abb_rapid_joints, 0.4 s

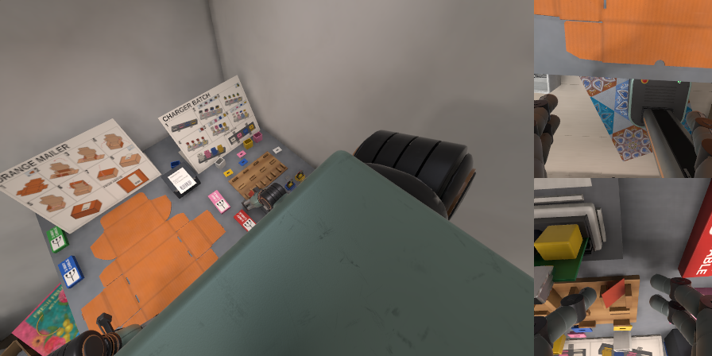R joints -24 2 106 1 -51 -89, 393 -245 37, 50 0 -86, 0 100 0, 54, tips 0 -36 145, 12 36 146, -12 35 146. L joints -30 15 134 13 -102 100, 250 269 141, 0 0 -100, 0 -100 0, 126, tips 0 75 145, 12 -74 147, -12 -74 147. Torso joints 869. Base. Camera 99 -46 816, 36 -35 -86, -69 -72 0
T_ROB_R: MoveAbsJ [-24.0,1.7,105.5,1.4,-51.2,-89.3], vmax, fine, tool0;
T_ROB_R: g_MoveTo 54.4;
T_ROB_R: Set_thumb [0.0,-36.1,145.2];
T_ROB_R: Set_index [11.5,35.7,146.3];
T_ROB_R: Set_middle [-11.5,35.2,146.2];
T_ROB_L: MoveAbsJ [-30.3,14.6,133.5,12.9,-102.1,100.2], vmax, fine, tool0;
T_ROB_L: g_MoveTo 126.1;
T_ROB_L: Set_thumb [0.0,75.1,145.4];
T_ROB_L: Set_index [11.5,-74.1,146.5];
T_ROB_L: Set_middle [-11.5,-74.1,146.5];
Set_torso [869.3];
Set_base [0.0,0.0,0.0];

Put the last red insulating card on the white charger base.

T_ROB_R: MoveAbsJ [-22.6,1.6,102.7,1.3,-49.9,-89.4], vmax, fine, tool0;
T_ROB_R: g_MoveTo 50.2;
T_ROB_R: Set_thumb [0.0,-35.2,145.4];
T_ROB_R: Set_index [11.5,33.5,146.9];
T_ROB_R: Set_middle [-11.5,33.9,146.8];
